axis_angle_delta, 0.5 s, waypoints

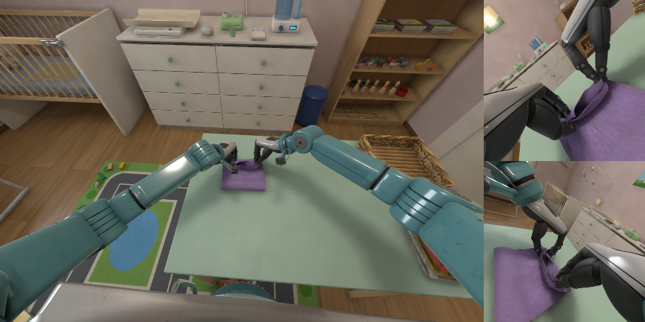R 561 -17 833, -10 24 -97, 75 66 9, 0, tips 14 42 126, 21 49 125, 2 51 127. L 570 81 806, 11 -13 -99, -97 19 -14, 11, tips 15 -32 125, 21 -57 126, 4 -58 126. Base. Camera 136 7 1375, 61 5 -79, 9 -100 0

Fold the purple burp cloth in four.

right rotation: -0.57 -0.72 -0.40 0.6; thumb: 0.4 3.1 -1.3; index: -0.2 -1.9 -0.9; middle: 0.3 -1.2 -0.7
left position: -0.5 0.1 -0.2; rotation: 0.19 0.98 -0.09 3.0; gripper: 0.0; thumb: 0.0 -0.9 0.0; index: 0.0 1.1 -0.1; middle: 0.0 1.1 0.0
base: 0.0 0.0 0.0
